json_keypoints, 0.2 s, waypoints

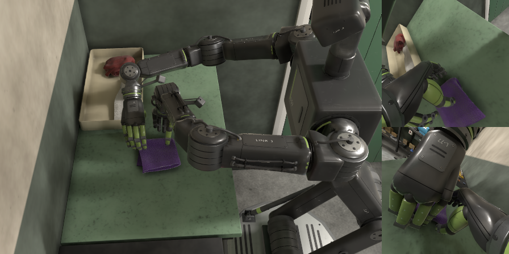R 556 -76 904, -12 29 -95, -6 95 30, 67, tips 15 6 124, 20 88 126, 4 87 125, -12 87 122, -28 89 109. L 476 -91 908, 9 32 -94, -6 95 32, 67, tips 15 -6 124, 21 -87 126, 4 -87 125, -13 -87 122, -27 -87 110. Base. Camera 402 836 1959, 0 -68 -74, -100 0 0
{"right": {"points": [571.0, -111.2, 1018.0, 558.9, -117.5, 891.1, 553.9, -34.8, 917.2], "thumb": [14.7, 5.7, 124.0], "index": [20.5, 88.0, 125.6], "middle": [4.3, 87.2, 125.4], "ring": [-12.4, 87.4, 121.5], "little": [-27.9, 89.4, 109.2]}, "left": {"points": [465.5, -129.3, 1020.8, 473.7, -49.6, 921.5, 478.6, -131.7, 893.9], "thumb": [14.8, -5.5, 124.3], "index": [21.1, -87.4, 125.5], "middle": [4.0, -87.0, 125.3], "ring": [-12.9, -87.1, 121.7], "little": [-27.3, -87.1, 109.8]}, "base": [0.0, 0.0, 0.000]}

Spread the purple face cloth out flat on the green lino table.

{"right": {"points": [571.5, -111.2, 1031.6, 559.4, -117.3, 904.8, 554.4, -34.9, 930.8], "thumb": [14.6, 5.8, 123.9], "index": [20.4, 87.8, 125.7], "middle": [4.4, 87.3, 125.4], "ring": [-12.4, 87.6, 121.4], "little": [-27.8, 89.9, 109.4]}, "left": {"points": [465.7, -129.4, 1033.6, 473.9, -49.9, 934.2, 478.8, -131.4, 906.8], "thumb": [15.3, -5.3, 124.7], "index": [21.1, -87.3, 125.6], "middle": [4.2, -87.1, 125.2], "ring": [-13.0, -87.5, 121.6], "little": [-27.9, -90.3, 108.7]}, "base": [0.0, 0.1, 0.000]}
